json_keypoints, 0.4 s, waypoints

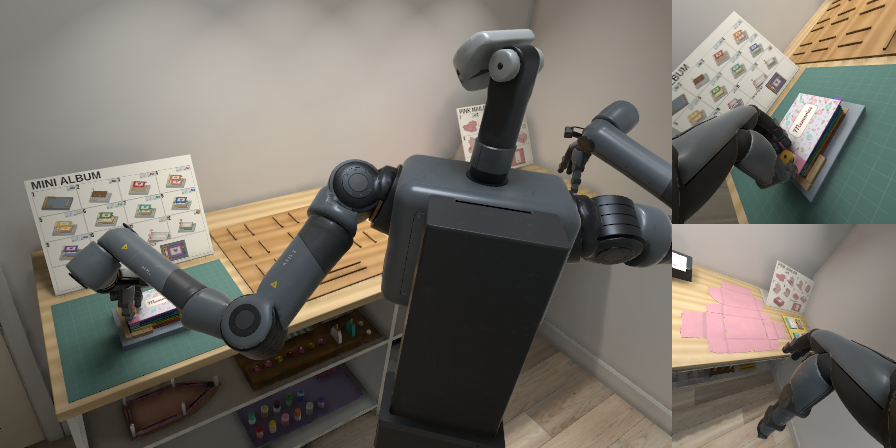R 538 -282 338, 0 0 -100, 100 0 0, 96, tips 17 -13 122, 29 106 123, 6 107 125, -18 107 121. L 10 697 86, -1 0 -100, -94 -33 1, 25, tips 17 -26 124, 25 -67 125, 6 -67 124, -13 -40 66. Base. Camera -700 115 847, 84 15 -52, 21 -97 7
{"right": {"points": [538.0, -282.0, 458.5, 479.9, -281.8, 338.5, 595.9, -281.9, 338.4], "thumb": [16.8, -12.7, 121.9], "index": [29.1, 106.0, 123.5], "middle": [5.6, 107.0, 124.6], "ring": [-18.0, 106.8, 121.1]}, "left": {"points": [11.0, 696.6, 205.8, -11.5, 689.1, 86.1, 30.8, 704.0, 85.6], "thumb": [16.7, -25.9, 123.7], "index": [25.3, -67.0, 124.8], "middle": [5.6, -67.4, 124.4], "ring": [-13.1, -40.1, 66.4]}, "base": [0.0, 0.0, 0.000]}

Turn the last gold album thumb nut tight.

{"right": {"points": [538.1, -282.1, 458.2, 480.0, -281.9, 338.2, 596.0, -281.9, 338.2]}, "left": {"points": [11.9, 696.5, 206.6, 3.3, 676.1, 86.6, 19.0, 718.4, 86.7], "thumb": [16.9, -25.7, 123.7], "index": [24.9, -67.1, 124.7], "middle": [5.6, -67.2, 124.3], "ring": [-13.3, -39.8, 66.0]}, "base": [-0.1, 0.0, 0.000]}
